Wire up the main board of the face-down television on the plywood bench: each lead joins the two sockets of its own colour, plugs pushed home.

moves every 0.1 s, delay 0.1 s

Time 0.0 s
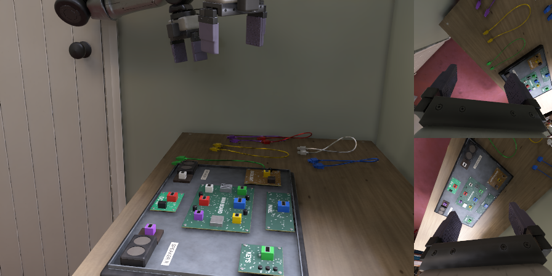C516 R515509434502599514580490559094e482470353 L493523526516599497554489416094e409485556

hold
R500497500 L500497500
R500490500e500491500 L500490500e500491500
R500482500e500482500 L500482500e500482500
R501477500e500477500 L501478500e500477500
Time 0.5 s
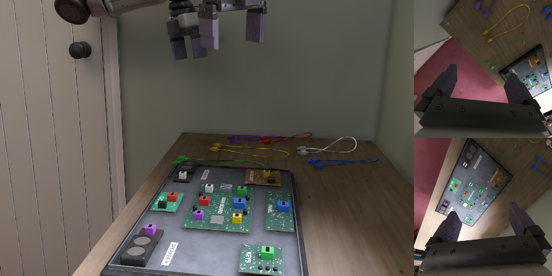C516 R515506434502599514580490559094e482469353 L492520526516599497554489416094e409484556

R500479500e500478500 L500479500e500478500
R500483500e499481500 L500483500e500481499
Re499490500 L500491500e499489499
R500498500 L500498500
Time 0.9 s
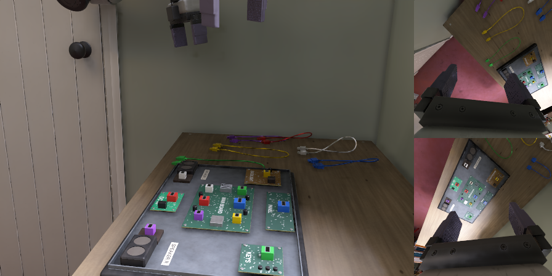C516 R515498434502599514580490559094e482460353 L493512526516599497554489416094e409474556

R499500500
hold
hold
R500500500
R499501500
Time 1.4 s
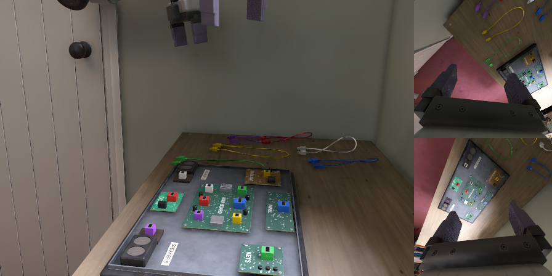C516 R515498434502599514580490559094e482459353 L493512526516599497554489417094e409474556

R497503501501499501500
R493506502502499502500
R489510504502498504500e491513502
R484514505503497505500e487518504
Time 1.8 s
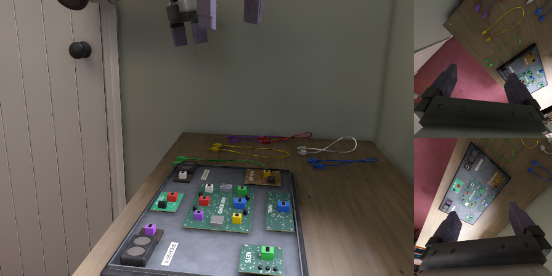C516 R513500434500599516580491560094e481460353 L493512526516599497554489417094e409474556

R480517507504497506500e484521503
R476520507505497507500e480524503
R472522508506496508500e476527504
R468523508507495509500e472529504
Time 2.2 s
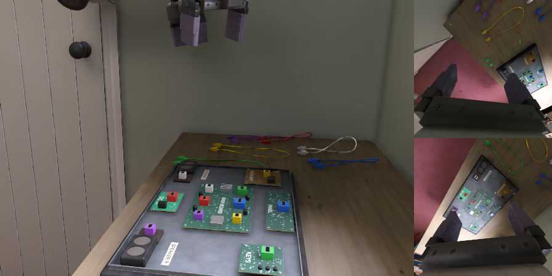C516 R504507437489597522577494563094e474469354 L493512526516599497554489417094e409474556

R464525508508495509500e467530505
R461526509509496510500e463531505
R457526509509496511500e459530506
R455525509510496511500e455529507
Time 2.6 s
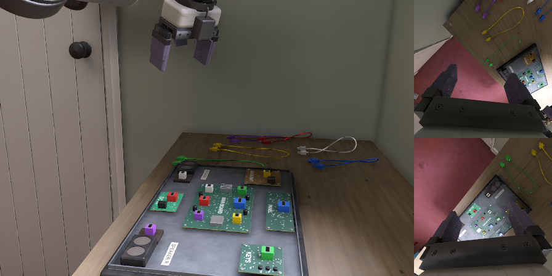C516 R488518441474591532573497568094e460481356 L493512526516599497554489416094e409474556

R452524508510496511500e451527507
R450524508510497511500e449525508
R449522507510498511500e447522508
R448519507511499510500e445518508
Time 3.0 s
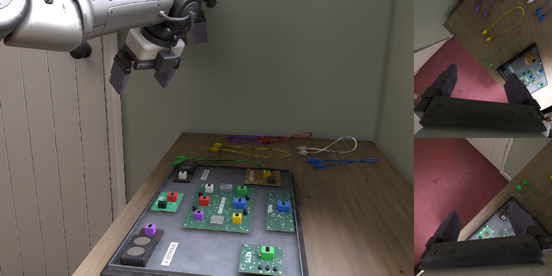C516 R468528444458580543570499571094e440493359 L493512526516599497554489417094e409474556

R448517505510499510500e444514508
R448516504510499510500e445510508
R448514504509500510500e445506508
R449511503508501509500e447502507
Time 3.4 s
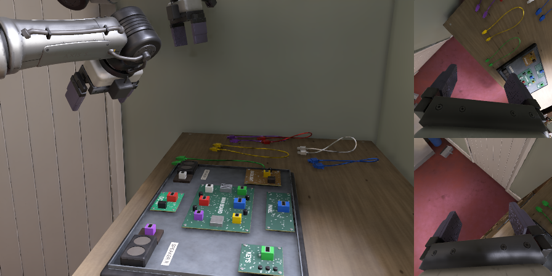C516 R445536446446565554570498572094e417499362 L493512526516599497554489417094e409474556

R451509502508501508500e450499507
R454508501507501507500e453497506
R457506501506501507500e457495506
R461504501506502506500e462494505
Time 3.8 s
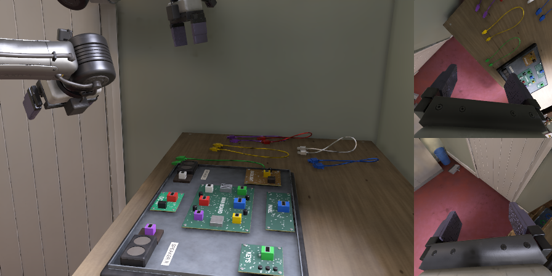C516 R425539447440552561571499570094e395499365 L493512526516599497554489417094e409474556

R465502500505502506500e466493505
R470501499504501505500e471493504
R475501500503501504500e477493504
R481501500502501503500e482494503
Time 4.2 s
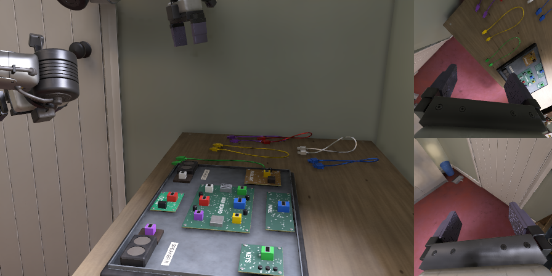C516 R411540447438543566573499569094e380497367 L492512526516599497554489417094e409474556

R486500500e487496502
R492500500501500501500e493498501
hold
hold
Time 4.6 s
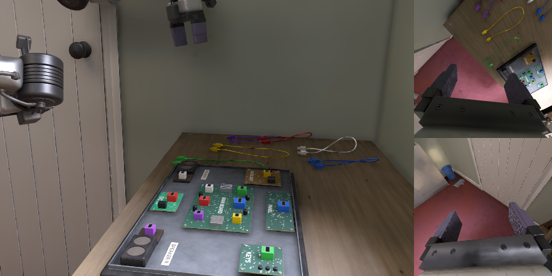C516 R405540447438540567573500568094e374495368 L492512526516599497554489417094e409474556

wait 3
L500501500500499500500
L501502499500497500500
L502505498499494499500
L502507496498490499500e499505494
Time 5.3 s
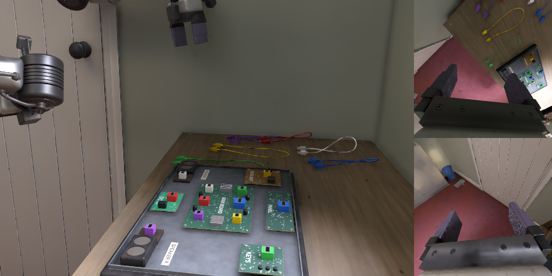C516 R405540447437540567573500568094e374495368 L493512526516599497555489418094e409474555

L503510495498486499500e499506493
L504512495498483498500e499509490
R500500499 L504515492497480497500e497512486
L505517490496478497500e497513483
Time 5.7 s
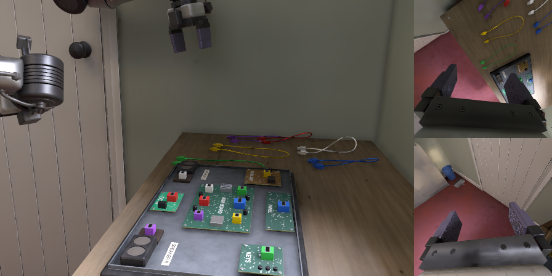C516 R406540447437540567573500568094e374495368 L494516524519598498570485430094e408477552

L506519488495475497500e498514481
L506520486495473497500e499515479
L506521483495471497500e499516477
L507522480494469496500e499516474
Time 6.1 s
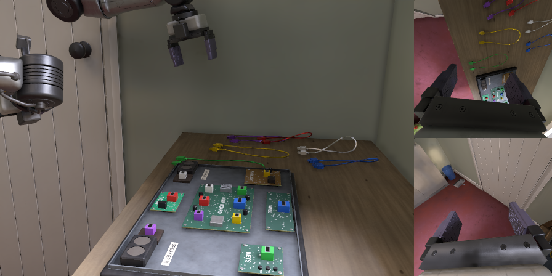C516 R405540447437540567573500568094e374495368 L497524519524597499589478461094e408483544

L508522478493468495500e499516472
L508521475492467495500e500516471
L508520472491467495500e500515470
L508519469490468494500e501514469
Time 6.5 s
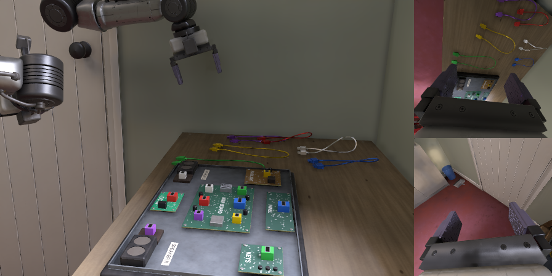C516 R405540447437540567573500568094e374495368 L500534510530595502595470508094e408490532

L508518467490468494500e501513467
L508516464489469494500e502512466
L509512463489470493500e503511467
L510510462489471493500e503509467
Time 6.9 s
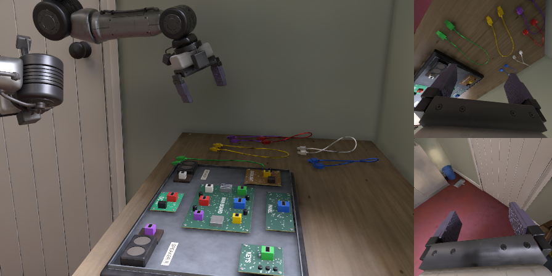C516 R405540446437540567573500568094e374494368 L503541496537593503578467554094e408496518

L509508461488473493500e504507468
L509506460488475493500e504506469
L508503461488477494500e504505470
L508501462488479494500e503504472
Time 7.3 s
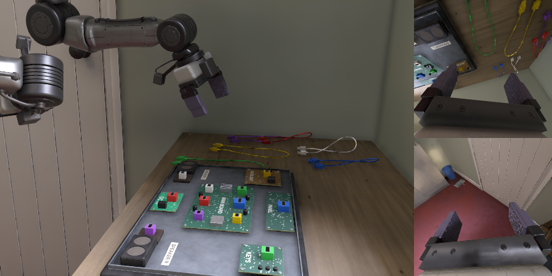C516 R405540447437540567573500568094e374495368 L508545479545589505546473585094e410499504

L508499464488481494500e503502474
L507498466489483494500e503501476
L506497469490485495500e503501479
L505497473491487495500e503501481
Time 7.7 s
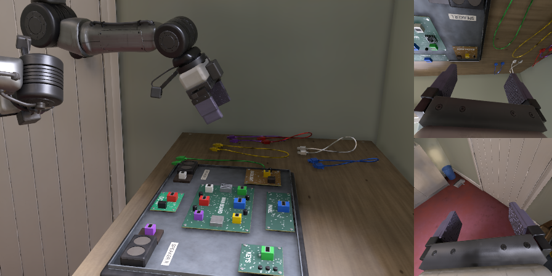C516 R405540446437540567573500568094e374494368 L511545464551586503518486597094e412500493

L505496477492490496500e502500485
L504496481493492497500e502499488
L503497486495494498500e501499491
L502498491497496498500e501500494
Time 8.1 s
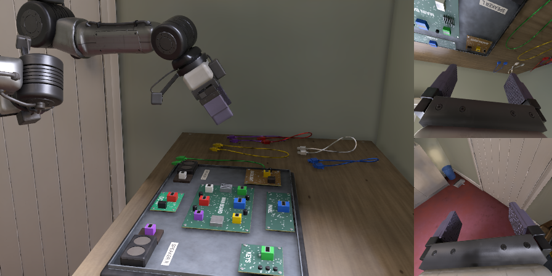C516 R405540446437540567573500568094e374495368 L513543453556583502501497600094e413500486

L501499495
hold
hold
hold
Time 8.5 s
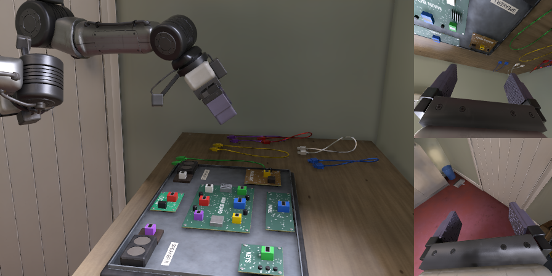C516 R405540446437540567573500568094e374495368 L514543451557582502497500600094e413500484

B502500502
B507500509
B515500519
B524499529
B533498539
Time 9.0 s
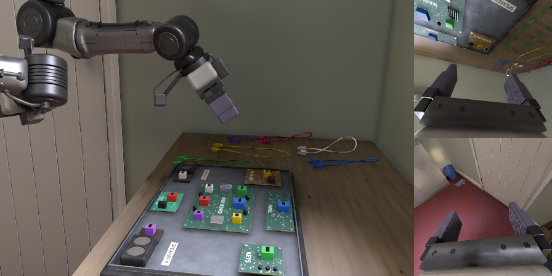C516 R407540446436540565571500570094e379495367 L516543453557582503495500600094e415500484

B541497549
B548495558
B555492565
B560488571
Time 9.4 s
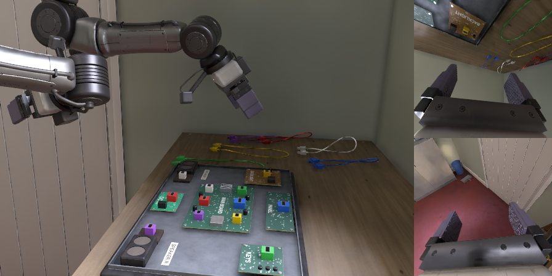C516 R422540444427540556561500579094e405495361 L528543466556582511481500598094e424500482

B563484574
B565480577
B566476579
B565472580
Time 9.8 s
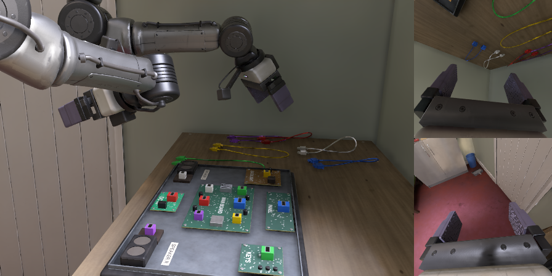C516 R447540440417540539542500591094e447495355 L546543484553582523460500592094e440500477

L500500500 B562468579
B557466576
B551466571
B545467565
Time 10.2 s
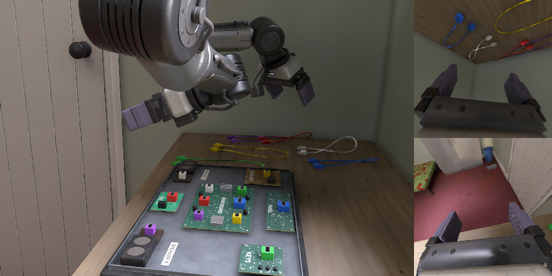C516 R474540434410540518520500598094e494495352 L559543500546582534440500580094e458500469

B538468558
B531471550
B524476541
B517482532
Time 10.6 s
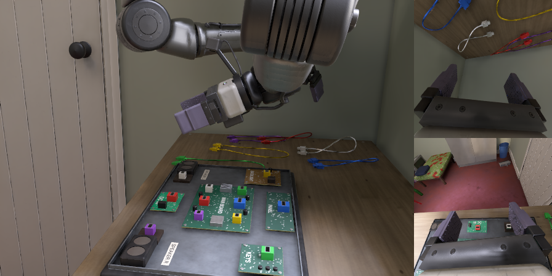C516 R494540430408540502503500600094e527495352 L566543510539582542427500568094e471500462

B511488521
B505494510
hold
hold
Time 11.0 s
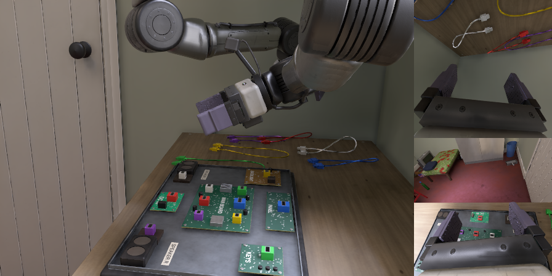C516 R501540428408540496496500600094e540495353 L567543514536582545422500563094e476500458

hold
hold
hold
hold
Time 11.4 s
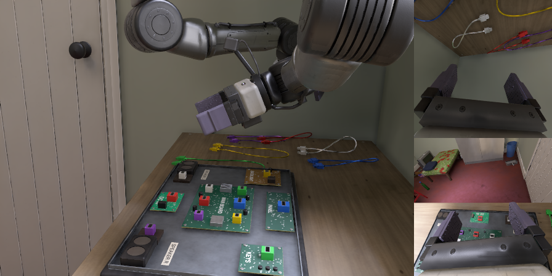C516 R500540428408540496496500600094e540495353 L567543513536582545422500563094e476500458

R500501500500500500460 L503500505500500500460
R501502500500500500460 L507500511500500500460
R502508500500500500460 L513500522500500500460
R502515500500500500460 L518500530
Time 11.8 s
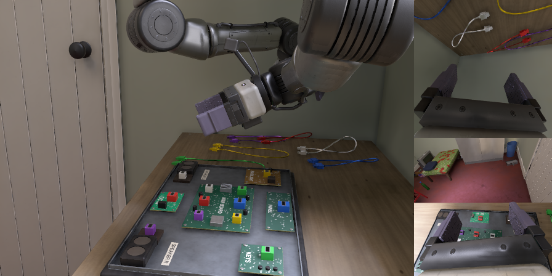C516 R500541428408540496496500600091e540495353 L568543515536582545422500563094e478500460

R501523501500499500460 L522504537500499500460
R501529501500499500460 L522510537500499500460
R501530500 L520520534500500500465
R501527499 L517528529
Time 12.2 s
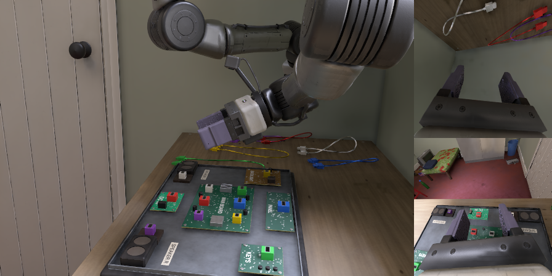C516 R501550428408540495495500600055e541496357 L577545530535582545422500562065e488500471

R500520499 L513534522
R500513500 L510533516
R500506501 L506526510
L503517506
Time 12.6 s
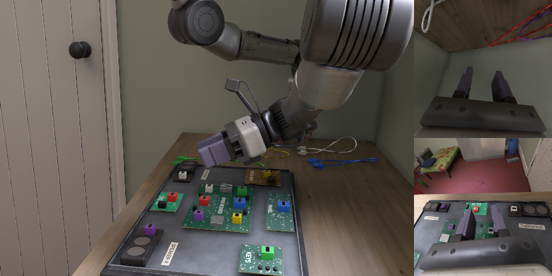C516 R501559428408540495495500600033e542497361 L583558540536582545422500562039e498497481

L501508502
R500500499
hold
L500500500
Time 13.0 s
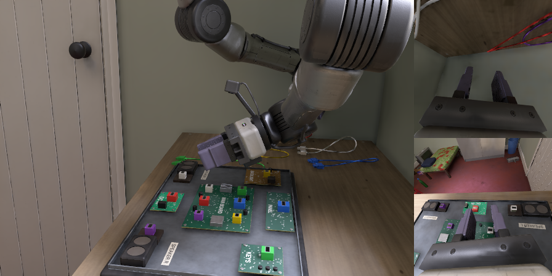C516 R501559428408540495495500600033e542497361 L584563542536582545422500562039e501496483

L500500500500500500481
L500503502500501500500
L501507503500502500500
L501512505500504500500
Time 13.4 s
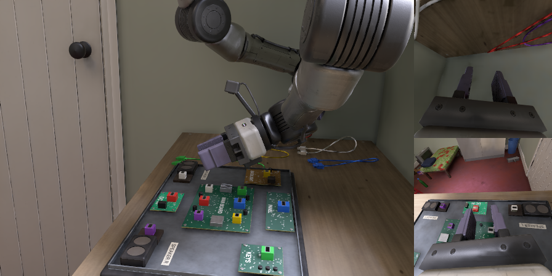C516 R501559428408540495495500600033e542497361 L584563542536582545422500563039e501496483

L501517507500506500500
L501522508500507500500
L502523507500507500500
L501520504
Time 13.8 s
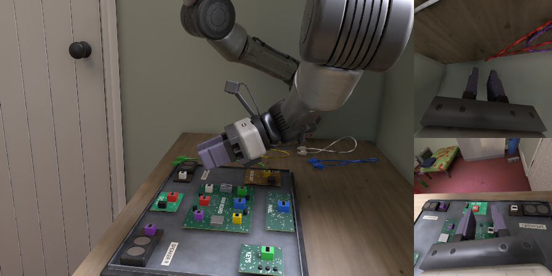C516 R501559428408540495495500600033e542497361 L584571545540582541428500570020e504494489

L500515502499502500500
R500500500 L500509500
L500504500
hold
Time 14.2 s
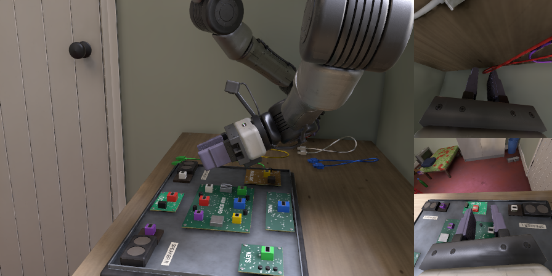C516 R501559428408540495495500600033e542497361 L585577546541582540431500572020e509491493

hold
L500500500500500500480
hold
hold
hold
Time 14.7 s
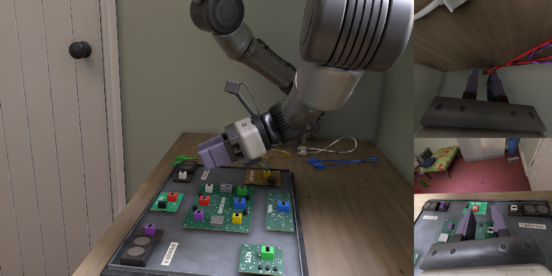C516 R501559428408540495495500600033e542497361 L584577546541582540431500572016e509491493

hold
hold
hold
hold
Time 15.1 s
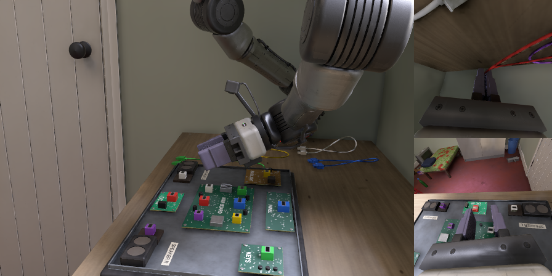C516 R501559428408540495495500600033e542497361 L584577546541582540431500572002e509491493

R500500499500502500500 L500494500
R500501498500504500500 L500487501
R499501496500507500500 L498476500500503500500
R499501496500509500500 L495467499500505500500
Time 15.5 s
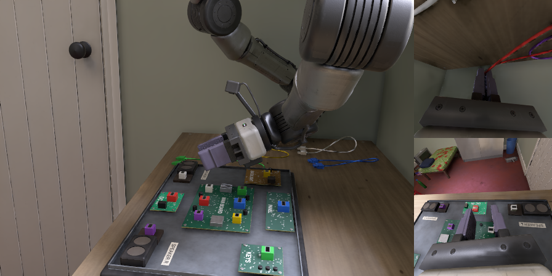C516 R501559428408540497497500600033e541497360 L585574546541582540431500572002e507492492

R499501495500510500500 L491459499500509500500
R500501495500510500500 L489456498500513499500e457505513
R500501496500508500500 L487453498500517499500
R499501498500505500500 L486453498500519500500
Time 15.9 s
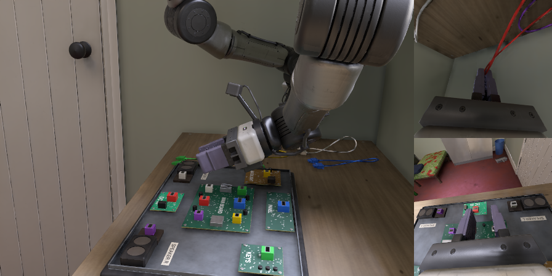C516 R501560426409540510511500599033e538495354 L581558545546582534440500580002e491496493

R500501499 L485454497500519500500
R501500500500501500500 L485456496500519500500
L485460494500519500500
L485466492500519500500
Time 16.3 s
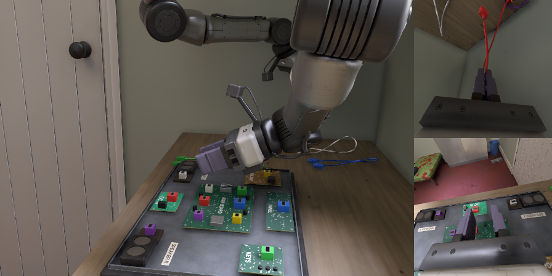C516 R501560425409540515516500599033e537494352 L575538544553582521464500593002e475494504

L484475487500519500500
L484484482499519500500
L484491478499519500500
L484495477500519500500
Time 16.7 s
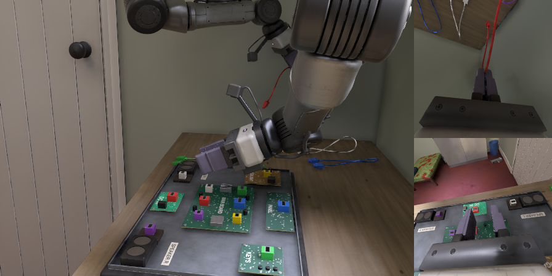C516 R501560425409540515516500599033e537494352 L568527538557582506490500600002e464489513

L483496476500519500500
L484496476499519500500
L484496476499519500500
R500500500 L484496477500519500500
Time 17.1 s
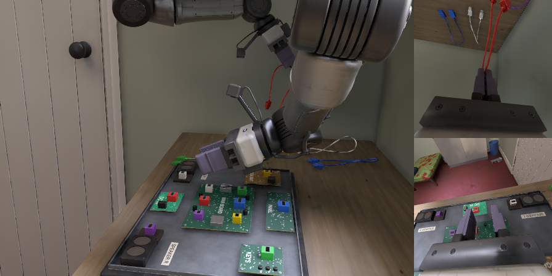C516 R501560425409540515516500599033e537494352 L561525528556582490518500598002e455484517

L483497476500519500500
L483496476500519500500
L483496476500519500500
L482496477500519500500
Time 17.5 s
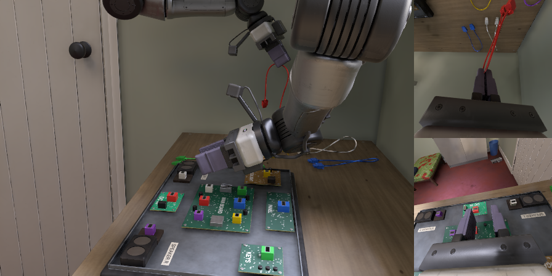C516 R501560425409540515516500599033e537494352 L554523518551582475545500589002e450480521

L482496477499519500500
L482496476499519500500
L483496476500518500500e495496503
L483496476500518500500e496497502
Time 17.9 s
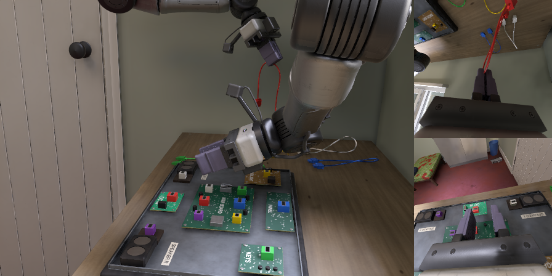C516 R501560425409540515516500599033e537494352 L547522508542582461568500573002e446476524

L482497477500519500500
L482496477500519500500
L482496477500519500500
L482496477500519500500
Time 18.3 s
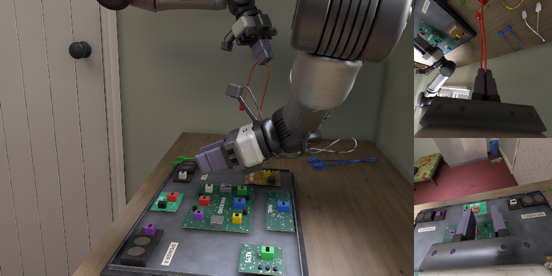C516 R501560425409540515516500599033e537494352 L539520497530582451585499552002e444474525

L482496478500519501500
L482496478500519501500
R500500500 L482496477499519500500
L482496477499518500500
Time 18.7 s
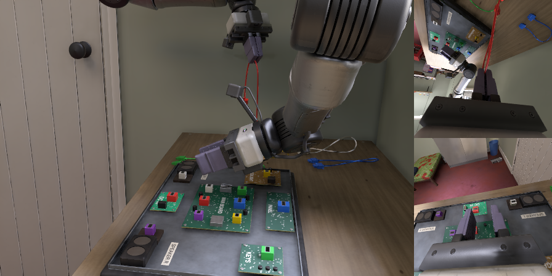C516 R501560425409540515516500599033e537494352 L532518488515582445596500526002e444473527

L482496477500518500500
L482496478500519500500
L482496478500519500500
L482496478500519500500
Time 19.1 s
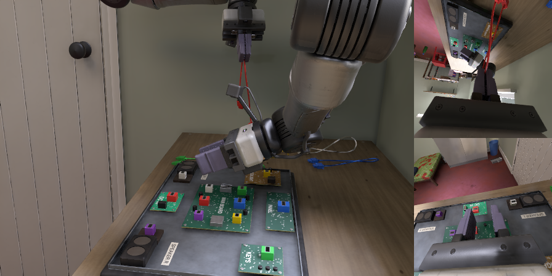C516 R501560425409540515516500599033e537494352 L524517478500582443600500499002e446473527

L481496476500518500500
L479497473500518500500
L477498468500519500500
L475499463500519501500e506514485
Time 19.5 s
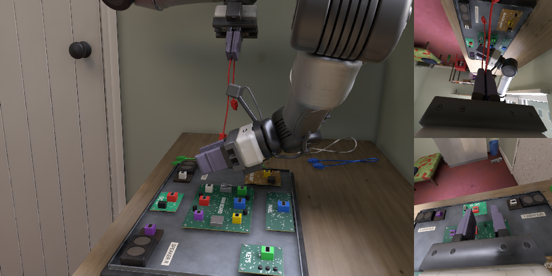C516 R501560425409540515516500599033e537494352 L516515468484582445596499472002e448475526

L473500460500518501500e505517481
L471500457500518500500e505518479
L470500456500519500500e507518477
L471500456500519500500e508518474
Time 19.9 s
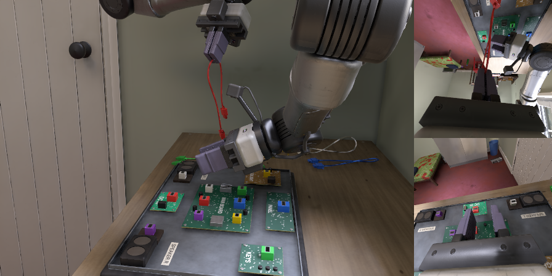C516 R501560425409540515516500599033e537494352 L504515451470582452585500447002e451482519

L472501457500518500500
L473503460500516500500
L478505469500513501500
L485506478500510501500
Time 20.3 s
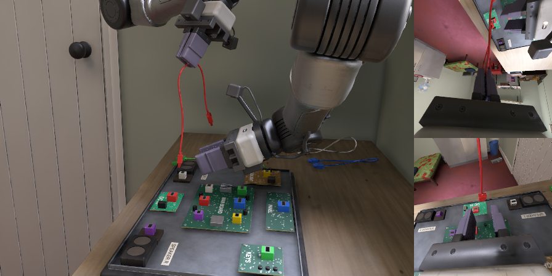C516 R501560425409540515516500599033e537494352 L494516434459582460570500428001e454489508

L492507487500506500500
L496506494
L499504499
hold
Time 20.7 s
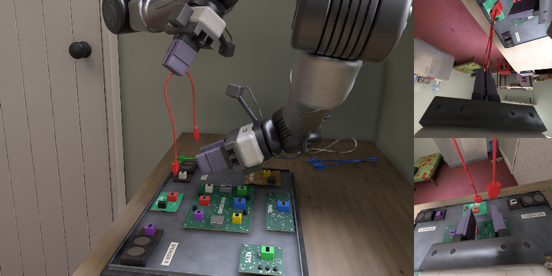C516 R501560425409540515516500599033e537494352 L488518426454582466560500420001e456492503

hold
hold
hold
hold
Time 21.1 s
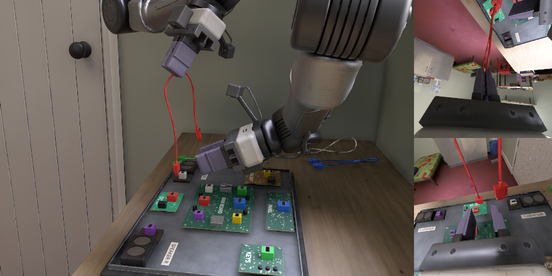C516 R501560425409540515516500599033e537494352 L488519426454582466560500420001e456492503

hold
hold
hold
hold
